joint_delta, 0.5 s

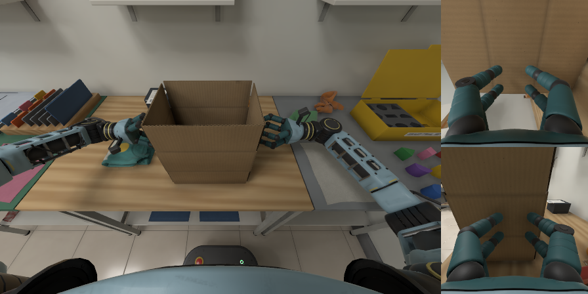R joints 30 50 -33 90 145 -69 3, 481 -132 141, 0 100 0, 100 0 0, 37, tips 18 -26 131, 19 27 131, -19 26 131, -19 -27 131. L joints 81 67 -105 83 6 75 66, 477 206 141, 0 -100 0, 0 0 -100, 36, tips 19 25 131, 19 -27 131, -19 -28 131, -19 27 131. Torso joints 625. Base. Head 0 52. Camera 129 0 498, 62 0 -79, 0 -100 0

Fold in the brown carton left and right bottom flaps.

R465519527532504502501483t500510500i500491500m500492500r500509500 L501526499526494501499483t500490500i500509500m500509500r500498500 B500500500
